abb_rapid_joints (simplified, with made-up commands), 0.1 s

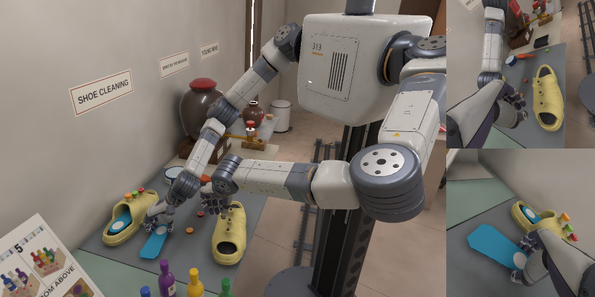R joints 38 24 -70 62 7 -63 97, 591 -231 801, 0 0 -100, 78 -63 0, 50, tips 15 14 124, 21 79 125, 4 79 125, -13 74 122, -27 75 109. L joints 66 25 -97 90 93 -43 -43, 450 -28 971, 0 0 -100, 15 99 0, 8, tips 15 -35 125, 21 -59 126, 4 -58 125, -13 -59 122, -27 -61 109. Torso joints 893. Base. Camera 766 564 1522, -43 -78 -45, -88 48 -1
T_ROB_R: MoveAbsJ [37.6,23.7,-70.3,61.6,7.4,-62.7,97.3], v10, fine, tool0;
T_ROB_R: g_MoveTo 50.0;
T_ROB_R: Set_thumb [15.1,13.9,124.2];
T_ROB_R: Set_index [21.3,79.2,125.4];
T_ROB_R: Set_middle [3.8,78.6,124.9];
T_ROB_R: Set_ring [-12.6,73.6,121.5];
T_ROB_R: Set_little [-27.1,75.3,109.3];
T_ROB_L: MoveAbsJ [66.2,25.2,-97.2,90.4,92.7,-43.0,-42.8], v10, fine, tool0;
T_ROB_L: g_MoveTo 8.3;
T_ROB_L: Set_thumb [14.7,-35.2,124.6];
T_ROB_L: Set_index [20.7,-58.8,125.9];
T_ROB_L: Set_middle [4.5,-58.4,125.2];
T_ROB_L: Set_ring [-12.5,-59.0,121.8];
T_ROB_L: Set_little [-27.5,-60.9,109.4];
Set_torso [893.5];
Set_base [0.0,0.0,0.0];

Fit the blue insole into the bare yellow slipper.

T_ROB_R: MoveAbsJ [36.9,28.8,-70.4,73.1,8.3,-69.1,98.1], v500, fine, tool0;
T_ROB_R: g_MoveTo 35.2;
T_ROB_R: Set_thumb [15.3,25.9,123.3];
T_ROB_R: Set_index [21.1,71.7,124.5];
T_ROB_R: Set_middle [4.1,74.3,124.2];
T_ROB_R: Set_ring [-12.5,72.2,121.4];
T_ROB_R: Set_little [-27.1,74.8,109.3];
T_ROB_L: MoveAbsJ [66.3,25.2,-97.3,90.5,92.5,-43.0,-42.6], v10, fine, tool0;
T_ROB_L: g_MoveTo 8.6;
T_ROB_L: Set_thumb [14.6,-34.8,124.0];
T_ROB_L: Set_index [21.0,-59.0,125.8];
T_ROB_L: Set_middle [4.4,-58.6,125.7];
T_ROB_L: Set_ring [-12.5,-58.6,121.9];
T_ROB_L: Set_little [-27.4,-60.9,109.4];
Set_base [-0.1,0.0,0.0];
